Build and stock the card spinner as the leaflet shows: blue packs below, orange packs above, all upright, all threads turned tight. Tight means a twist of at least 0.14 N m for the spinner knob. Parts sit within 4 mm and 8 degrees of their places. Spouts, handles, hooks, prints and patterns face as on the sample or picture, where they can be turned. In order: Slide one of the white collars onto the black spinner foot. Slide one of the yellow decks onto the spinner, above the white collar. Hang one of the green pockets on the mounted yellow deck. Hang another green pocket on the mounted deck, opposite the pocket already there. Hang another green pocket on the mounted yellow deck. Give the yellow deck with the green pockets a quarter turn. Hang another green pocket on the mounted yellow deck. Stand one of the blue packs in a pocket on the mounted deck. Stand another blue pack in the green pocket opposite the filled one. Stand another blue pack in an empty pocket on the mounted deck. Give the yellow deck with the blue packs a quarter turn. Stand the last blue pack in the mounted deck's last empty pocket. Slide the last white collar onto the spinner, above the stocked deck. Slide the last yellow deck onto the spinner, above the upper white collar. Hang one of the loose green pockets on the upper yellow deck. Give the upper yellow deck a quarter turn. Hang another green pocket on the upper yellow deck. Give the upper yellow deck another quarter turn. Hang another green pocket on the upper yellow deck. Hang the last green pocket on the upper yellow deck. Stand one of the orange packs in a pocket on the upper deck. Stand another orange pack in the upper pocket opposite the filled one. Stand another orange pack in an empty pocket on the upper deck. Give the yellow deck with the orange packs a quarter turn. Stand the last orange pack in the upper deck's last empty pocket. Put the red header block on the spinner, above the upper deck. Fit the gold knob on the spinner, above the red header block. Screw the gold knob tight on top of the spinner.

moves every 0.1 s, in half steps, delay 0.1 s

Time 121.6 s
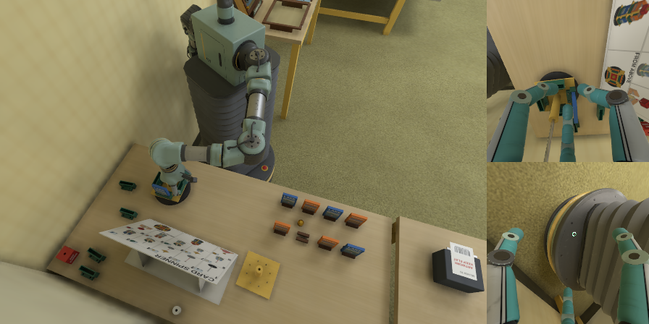C558 R447852578540587472522461410142t500418647i571541647m429541647e425731592 L434723361498600501516501401035t500526647i522487647m478487647e502667368

L636484471501430499500
L638488472501430499500
L640494475503430497500
L639496477501430499500
L638500478501430499500
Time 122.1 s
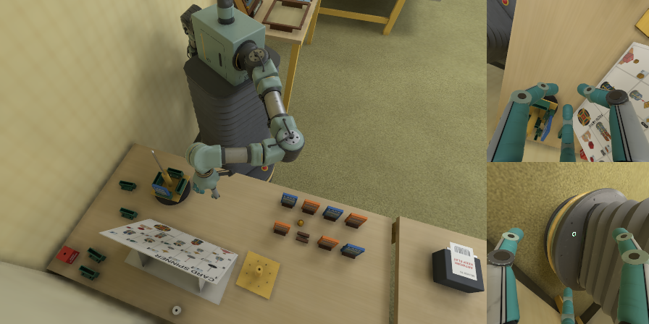C558 R447852578540587472522461410142t500418647i571541647m429541647e425731592 L466720354498600501566502425035t500526647i522487647m478487647e532666370

L639502480501430499500
L637504481501430499500
L637504481501428499500
L639504482500430497500
L640504484500430497500
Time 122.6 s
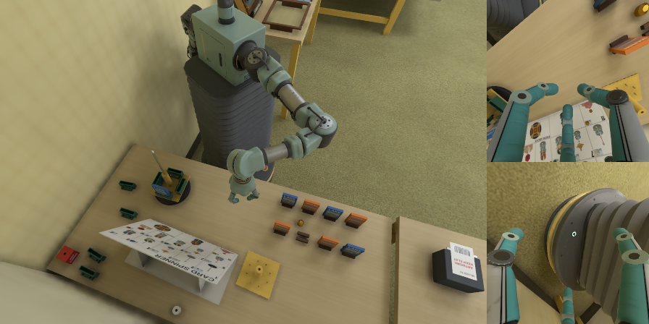C558 R447852578540587472522461410142t500418647i571541647m429541647e425731592 L501721349499600501598501478035t500526647i522487647m478487647e563659383

L639504485500430497500
L639504485500428500500
L637506487500430500500
L639506488500430500500
L639508491501430499500e544478552
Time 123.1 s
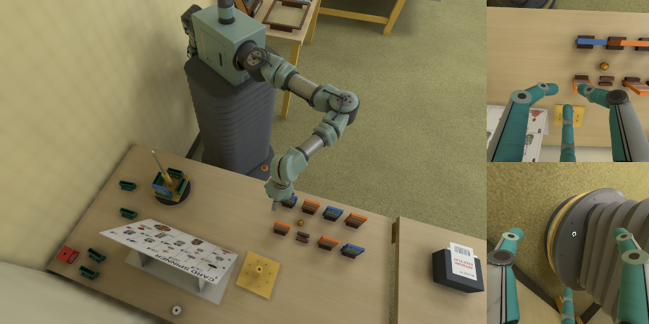C558 R447852578540587472522461410142t500418647i571541647m429541647e425731592 L533723345499600501594501533035t500526647i522487647m478487647e578649397

L642508494500430497500
L642512494499434499500
L641514497499436499500
L637518501500438500500
L631518503500442500500
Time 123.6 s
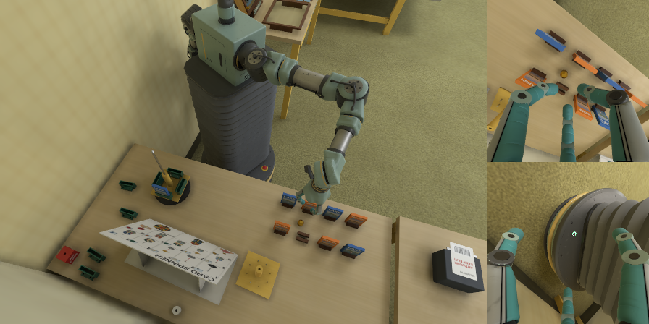C558 R447852578540587472522461410142t500418647i571541647m429541647e425731592 L562726344499600500568500574035t500526647i522487647m478487647e585646405

L620520506499448499500e517508523
L605520507500456497500e512516516
L582524507500466497500e506514506
L559526504499474499500e503516500
L534528503499486499500
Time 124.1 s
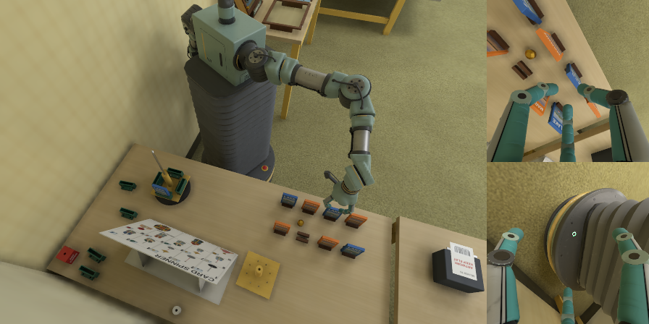C558 R447852578540587472522461410142t500418647i571541647m429541647e425731592 L588733345500600500535500594035t500526647i522487647m478487647e588648410

L513526502
L501518501
L497508500500500500500
hold
L499496501
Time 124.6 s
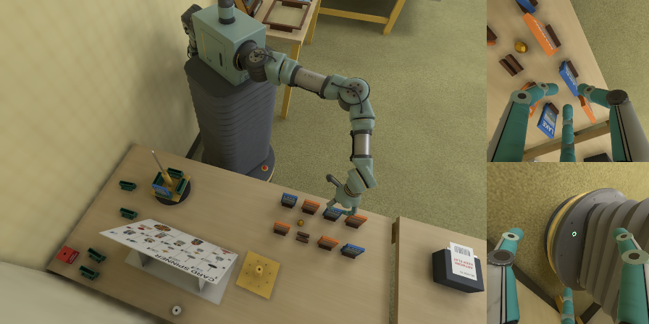C558 R447852578540587472522461410142t500418647i571541647m429541647e425731592 L590737345500600500533500595035t500526647i522487647m478487647e588650409

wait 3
L497496503
hold
hold
L497498503
hold
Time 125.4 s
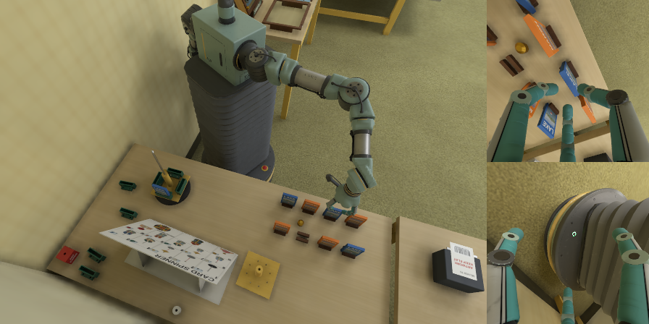C558 R447852578540587472522461410142t500418647i571541647m429541647e425731592 L590737345500600500533500595035t500526647i522487647m478487647e588650409

hold
hold
L499514501
L496532501500498500500
L496548501
L499552501
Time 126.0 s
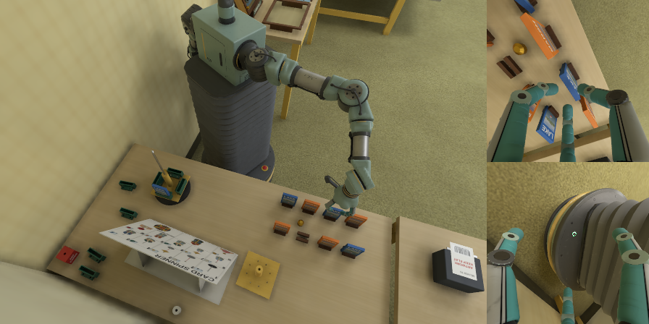C558 R447852578540587472522461410142t500418647i571541647m429541647e425731592 L589741345500600500532500595035t500526647i522487647m478487647e588651408

L500544500
L499532501
L499516501
hold
hold
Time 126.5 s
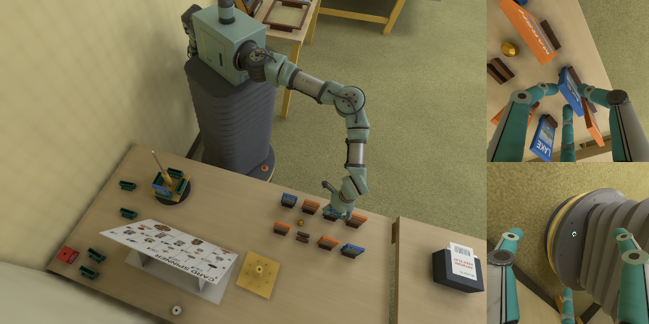C558 R447852578540587472522461410142t500418647i571541647m429541647e425731592 L589749345500600500532500595035t500526647i522487647m478487647e586655405

hold
Lt500495500i496502500m504503500
Lt500488500i489506500m511507500
Lt500488500i489506500
Lt500498499i497502499m503502499
Lt500495497i494504496m506504496
